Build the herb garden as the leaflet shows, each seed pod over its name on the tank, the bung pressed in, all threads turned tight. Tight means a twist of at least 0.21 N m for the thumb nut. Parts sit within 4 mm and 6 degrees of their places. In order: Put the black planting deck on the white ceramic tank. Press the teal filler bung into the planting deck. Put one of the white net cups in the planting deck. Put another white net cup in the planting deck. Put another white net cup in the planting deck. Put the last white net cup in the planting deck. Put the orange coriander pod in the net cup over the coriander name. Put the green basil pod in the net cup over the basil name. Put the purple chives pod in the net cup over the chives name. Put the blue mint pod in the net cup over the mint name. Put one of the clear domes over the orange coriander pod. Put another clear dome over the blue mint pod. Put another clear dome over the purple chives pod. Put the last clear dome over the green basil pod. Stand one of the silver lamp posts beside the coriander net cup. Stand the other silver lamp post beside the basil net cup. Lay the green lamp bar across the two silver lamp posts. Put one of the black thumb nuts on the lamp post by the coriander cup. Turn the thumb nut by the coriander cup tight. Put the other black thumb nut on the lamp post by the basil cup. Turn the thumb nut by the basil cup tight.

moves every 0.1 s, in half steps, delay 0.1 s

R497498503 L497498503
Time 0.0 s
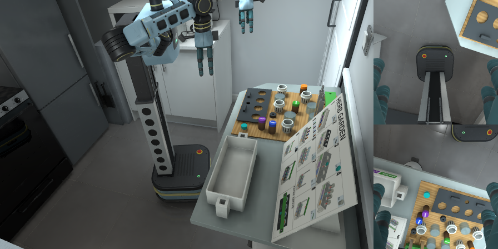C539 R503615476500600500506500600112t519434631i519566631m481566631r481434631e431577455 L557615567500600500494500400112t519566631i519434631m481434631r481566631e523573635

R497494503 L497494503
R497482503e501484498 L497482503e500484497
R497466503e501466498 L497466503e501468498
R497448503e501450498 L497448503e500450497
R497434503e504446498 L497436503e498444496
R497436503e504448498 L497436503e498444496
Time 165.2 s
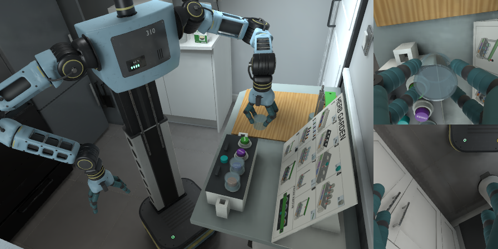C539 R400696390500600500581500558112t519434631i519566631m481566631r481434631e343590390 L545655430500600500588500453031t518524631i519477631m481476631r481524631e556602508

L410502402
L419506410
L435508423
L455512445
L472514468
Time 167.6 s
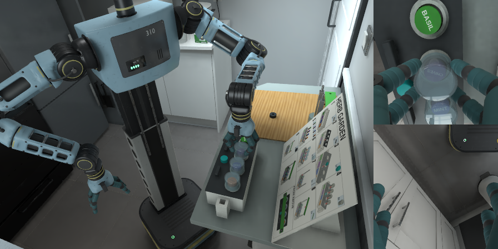C539 R400696390500600500581500558112t519434631i519566631m481566631r481434631e343590390 L526664407500600500588500452031t518524631i519477631m481476631r481524631e547614481

hold
hold
L500500503
Li501514496m501516494r501485495
hold
L500498503t500495499i500507498m500508498r500492498
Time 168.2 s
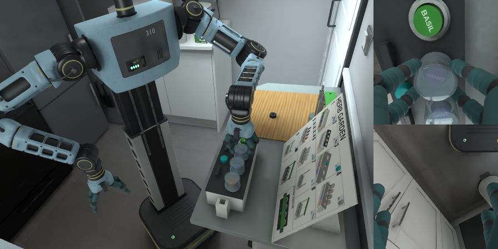C539 R400696390500600500581500558112t519434631i519566631m481566631r481434631e343590390 L526666408500600500588500453031t518524631i519477631m481476631r481524631e547614481

Lt500499500i500500499m500500501r500500501
L500496503t500502500i500498500m500498500r500502500
Lt500504500i500496500m500496500r500504500
L500490503t500508500i500493501m500494500r500507500
L500480503t500507500i500493500m500494500r500507500
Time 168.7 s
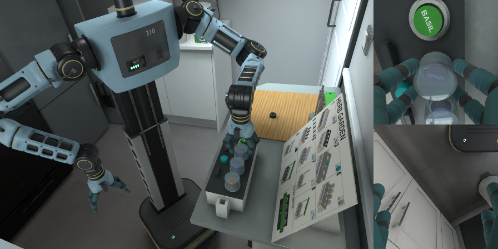C539 R400696390500600500581500558112t519434631i519566631m481566631r481434631e343590390 L526666408500600500588500452037t519527631i519474631m481473631r481527631e547614481

L502454504t500510500i500490500m500490500r500510500
L503426508500498500500m500493500
L513408527500494500500t500504500
L529412559500490500500e539452544
L546424587500484500500e544446578
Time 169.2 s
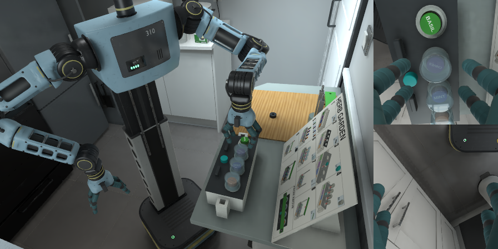C539 R400696390500600500581500558112t519434631i519566631m481566631r481434631e343590390 L527653410500600500589500454058t519537631i519463631m481463631r481537631e549611481

L559440606502482501500m500499500e542446602
L569454612502478501500
L577464613502478501500
L583472609503476500500
L587478604503476500500
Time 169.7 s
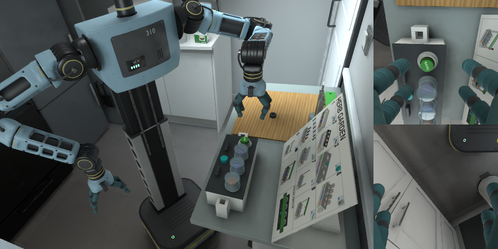C539 R400696390500600500581500558112t519434631i519566631m481566631r481434631e343590390 L540642431500600499594500467058t519537631i519463631m481463631r481537631e557600502

L595484598503476500500
L599488593502476501500
L606492586500476500500
L611498580501476498500
L615506572501476498500
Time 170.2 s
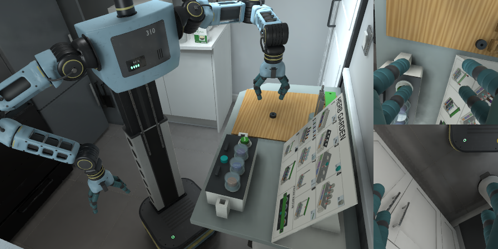C539 R400696390500600500581500558112t519434631i519566631m481566631r481434631e343590390 L561639450499600500599501485058t519537631i519463631m481463631r481537631e555585525

L618512565501476498500
L621520556501476498500
L623528550500478497500
L621540541500478497500
L618554535500480497500
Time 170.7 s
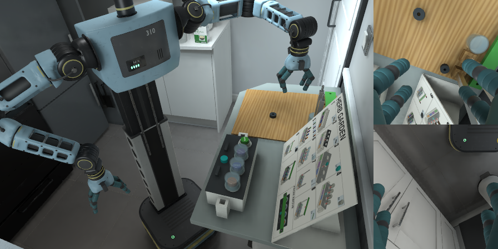C539 R400696390500600500581500558112t519434631i519566631m481566631r481434631e343590390 L587643463499600500600501502058t519537631i519463631m481463631r481537631e553580531

L608568527501480498500
L596584520501484498500
L576592513501486498500
L552592507
L529578504501494496500
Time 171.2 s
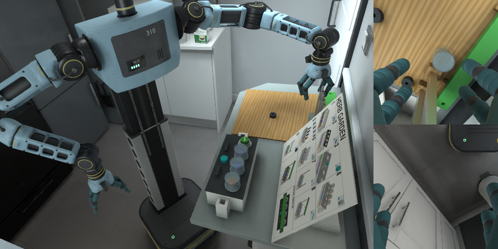C539 R400696390500600500581500558112t519434631i519566631m481566631r481434631e343590390 L609659467498600500599502514058t519537631i519463631m481463631r481537631e556590522

L511558502
L503536500
hold
hold
hold
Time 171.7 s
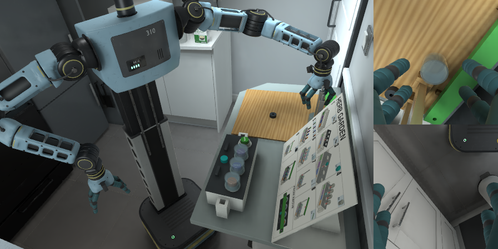C539 R400696390500600500581500558112t519434631i519566631m481566631r481434631e343590390 L612668468500600500599500516058t519537631i519463631m481463631r481537631e556596517

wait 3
L496498499
hold
L496498499
hold
hold
